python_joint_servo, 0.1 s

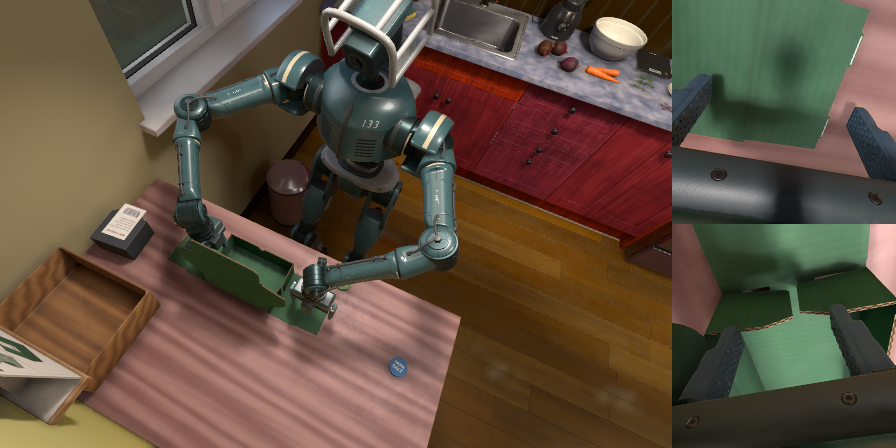R joints 86 34 -97 77 94 -75 -56, 541 -172 82, -1 12 -99, -99 -14 -1, 71. L joints 91 29 -113 85 94 -67 60, 503 148 39, -1 -1 -100, -9 100 -1, 110. Torso joints 449. Base. Camera 798 298 1047, -49 -20 -85, -52 85 9
right.servo_j([1.494, 0.596, -1.700, 1.347, 1.648, -1.314, -0.979])
right.gripper.move(0.071)
left.servo_j([1.585, 0.508, -1.975, 1.477, 1.635, -1.176, 1.042])
left.gripper.move(0.110)
torso.move(0.449)
base.move(0.000, 0.000, 0.000)

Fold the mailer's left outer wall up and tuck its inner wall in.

right.servo_j([1.467, 0.571, -1.712, 1.291, 1.665, -1.330, -1.004])
right.gripper.move(0.070)
left.servo_j([1.569, 0.494, -1.975, 1.446, 1.632, -1.169, 1.045])
torso.move(0.448)
